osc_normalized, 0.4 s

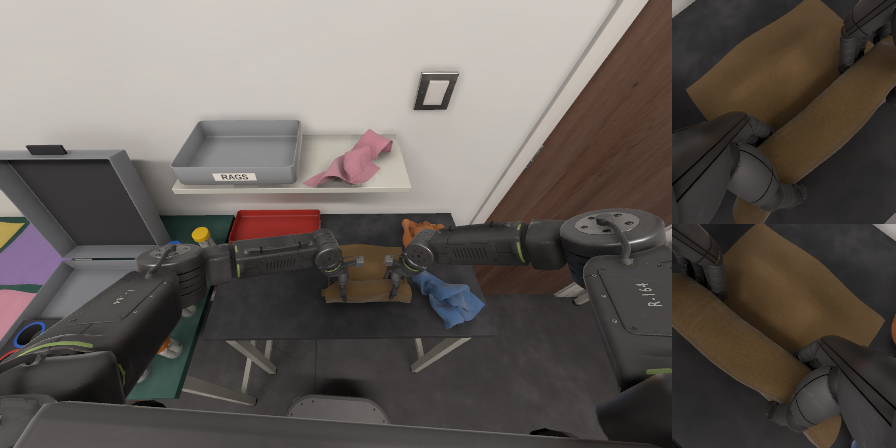R 428 -132 32, -62 14 -77, 78 16 -60, 20, tips 13 25 104, 18 59 105, 4 58 105, -10 69 102, -23 55 92. L 420 -5 32, -60 -20 -78, -80 8 60, 31, tips 13 -18 105, 18 -61 105, 3 -61 105, -11 -61 102, -24 -63 92. Base. Camera 131 4 707, 63 4 -78, 6 -100 0

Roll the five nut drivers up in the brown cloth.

[-0.034, -0.004, 0.028, -0.012, 0.318, 0.000, 0.51, -0.001, -0.007, 0.001, 0.000, 0.000, 0.000, 0.000, 0.000, 0.000, 0.000, 0.000, 0.000, -0.001, -0.006, 0.000, -0.038, 0.001, 0.026, -0.016, 0.310, 0.003, 0.29, 0.000, 0.000, 0.000, -0.006, 0.008, -0.001, 0.000, 0.000, 0.000, 0.000, 0.000, 0.000, 0.000, 0.000, 0.000, 0.000, 0.000, 0.000]
